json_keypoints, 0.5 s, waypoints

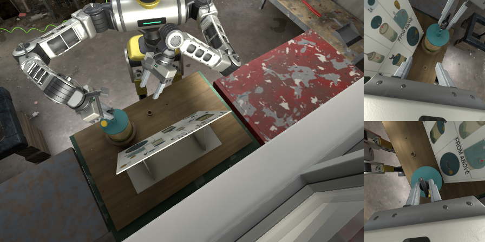R 465 -216 1119, -7 34 -94, 98 18 0, 23. L 418 -56 1157, 32 -47 -82, -83 -55 -1, 60. Base. Camera 835 -42 1793, -39 11 -91, 20 98 3
{"right": {"points": [473.5, -257.8, 1231.3, 444.5, -220.3, 1119.0, 486.4, -212.6, 1118.8]}, "left": {"points": [379.8, 0.7, 1255.2, 384.7, -78.1, 1156.4, 451.4, -34.0, 1156.9]}, "base": [0.0, 0.0, 0.000]}

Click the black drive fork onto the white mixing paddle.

{"right": {"points": [473.4, -257.7, 1219.7, 455.3, -218.2, 1107.4, 475.4, -214.6, 1107.3]}, "left": {"points": [379.8, 0.6, 1255.5, 384.8, -78.2, 1156.7, 451.5, -34.1, 1157.3]}, "base": [0.1, 0.1, 0.000]}
